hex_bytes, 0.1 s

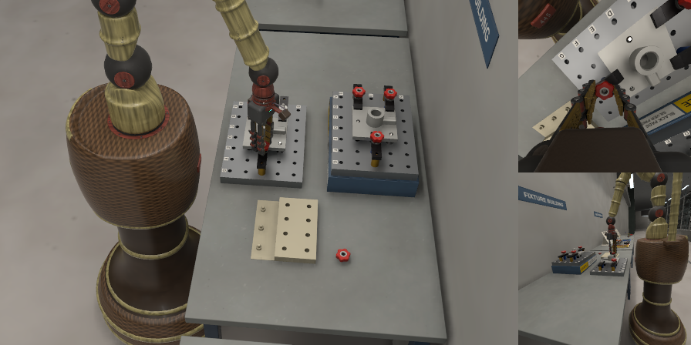R 8 1315 1305, 0 100 0, 62 0 78, 37. Base. Camera 1427, 0 74 67, 100 0 0

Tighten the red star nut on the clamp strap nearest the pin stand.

8008008007FF801AC8CD7800800800
